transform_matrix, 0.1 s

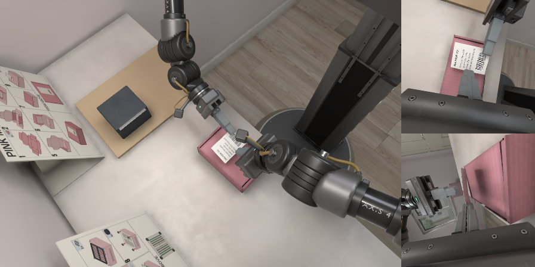R 409 -126 102, 2 95 -31, 1 -31 -95, 0. L 439 -55 114, 4 -56 -83, -100 -5 -1, 0. Base. Camera 658 107 864, -22 -34 -91, -74 67 -7
right matrix: 1.000 0.012 0.025 0.409 -0.020 -0.312 0.950 -0.126 0.019 -0.950 -0.311 0.102; gripper: 0.000
left matrix: 0.032 -0.999 0.039 0.439 -0.828 -0.049 -0.558 -0.055 0.559 -0.014 -0.829 0.114; gripper: 0.000
base: 0.000 0.000 0.000

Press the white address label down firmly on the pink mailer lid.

right matrix: 1.000 0.011 0.025 0.410 -0.020 -0.312 0.950 -0.126 0.018 -0.950 -0.312 0.085
left matrix: 0.033 -0.999 0.039 0.440 -0.828 -0.049 -0.558 -0.065 0.559 -0.014 -0.829 0.105
